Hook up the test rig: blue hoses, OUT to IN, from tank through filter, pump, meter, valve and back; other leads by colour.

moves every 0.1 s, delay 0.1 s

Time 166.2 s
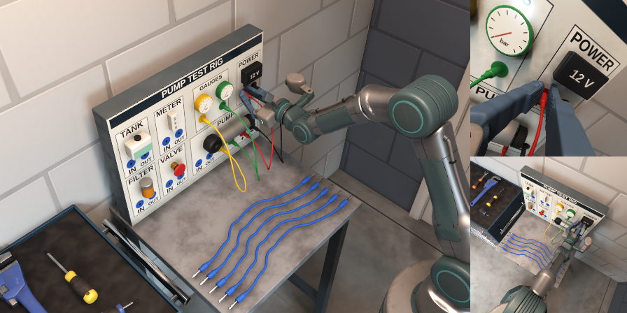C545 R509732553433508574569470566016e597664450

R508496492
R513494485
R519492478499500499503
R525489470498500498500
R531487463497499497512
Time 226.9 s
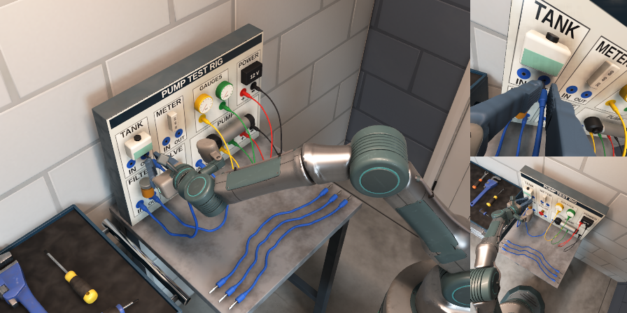C545 R449732482444532576577486562012e570670417

R498498504
R498498504
R498498504
R498499504
R498499504
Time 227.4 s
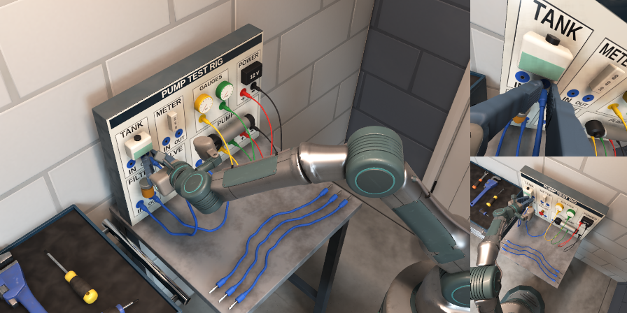C545 R447732484444532576577486562012e569672418

R497499505
R496499506
R501499500
hold
R502498500
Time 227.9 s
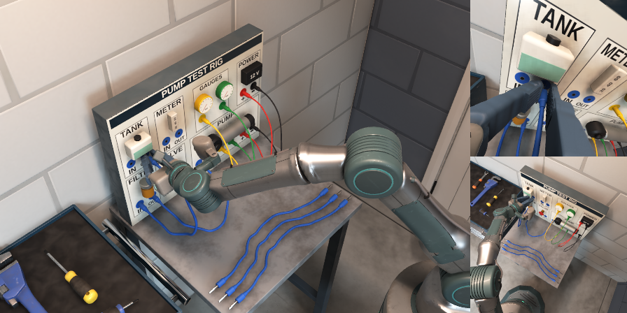C545 R447732485444532576577486562012e568672418

hold
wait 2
R502496501503500504500
R501495502507500507500
R500494502510500508500
R500494503510499508500
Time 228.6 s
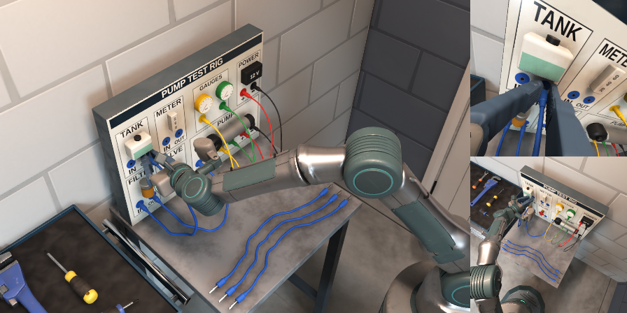C545 R447732485442526577577487562012e568672418

R499495504510499508500
R499495505509499508500
R497496506
R495496508501501501500
R494496509
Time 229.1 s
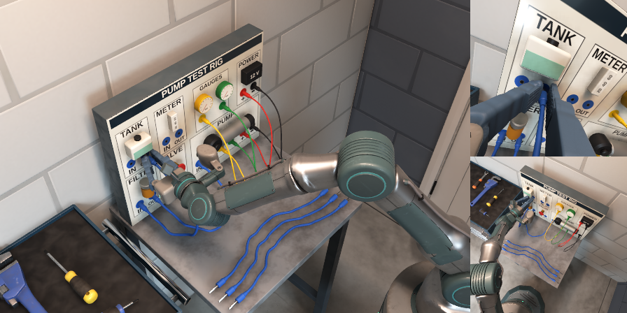C545 R446731485438508578577487563012e565675419

R493496510
R491496512
R489496513
R488496515
R486496517
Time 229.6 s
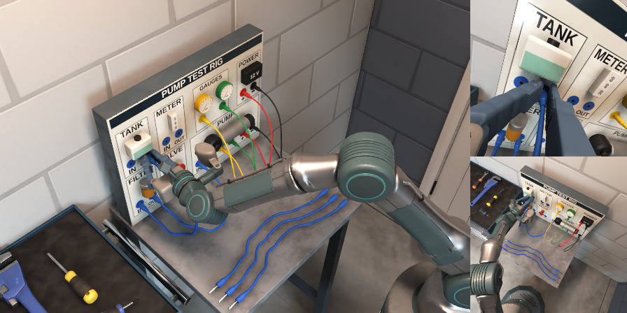C545 R446731485438510578577486563011e564676419

R484496519
R483496520501501503500
R483496520
hold
hold
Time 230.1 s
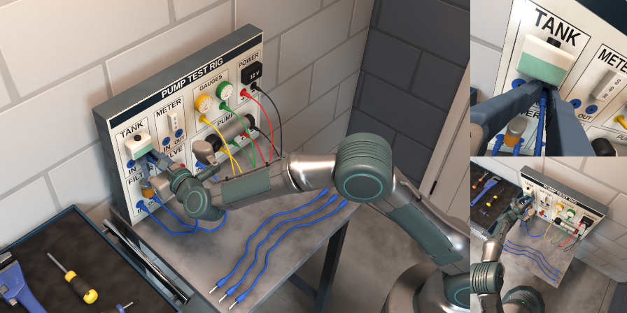C545 R444731487437510577576487563012e563677421

hold
R496497506501500501500
R502498500500500500510
R504498499500500500507
R505498500
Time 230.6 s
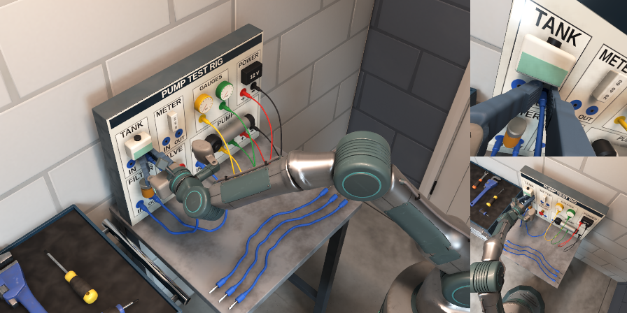C545 R443731488438510577576486563012e564676420

R507497497
R510495492
R516493484499499498500
R521491477498496494500
R525490473496491487500
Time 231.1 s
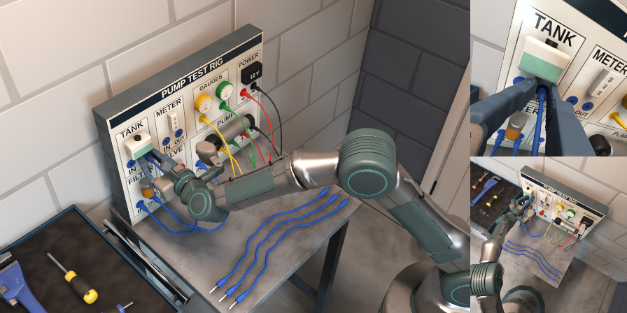C545 R447730484437511577576486564022e567673418

R525491472495486481500
R525494471495483479500
R525499469495481480503
R524505469495479483500
R523510470495477485500
